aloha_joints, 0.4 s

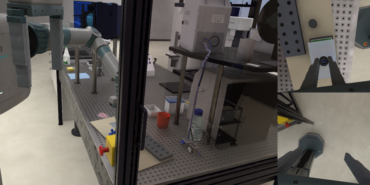R joints 126 50 -81 131 -48 101 -93, 357 -219 1446, 0 0 -100, 0 -100 0, 128. L joints 77 80 -111 118 70 -61 -4, 404 481 974, 0 0 -100, -74 -67 0, 26. Torso joints 926. Base. Camera 623 -692 1597, -11 93 -34, 99 14 7
[1.337, 1.398, -1.941, 2.056, 1.220, -1.066, -0.074, 0.21, 2.196, 0.866, -1.413, 2.279, -0.840, 1.757, -1.624, 1.00, 0.926, 0.000, 0.000, 0.000]

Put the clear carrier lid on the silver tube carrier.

[1.296, 1.370, -1.953, 2.019, 1.195, -1.018, -0.064, 0.00, 2.195, 0.866, -1.414, 2.278, -0.841, 1.757, -1.625, 1.00, 0.926, 0.000, 0.000, 0.000]
